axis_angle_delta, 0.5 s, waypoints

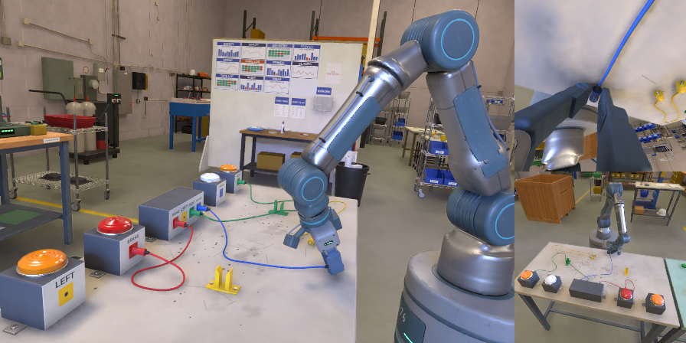R 380 35 21, -39 -38 -84, 27 -92 29, 18. Base. Camera 546 781 384, 3 -98 -22, -100 -5 7

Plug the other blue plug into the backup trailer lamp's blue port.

position: 0.0 0.1 -0.6; rotation: 0.80 -0.58 0.16 0.1; gripper: 0.1
base: 0.0 0.0 0.0
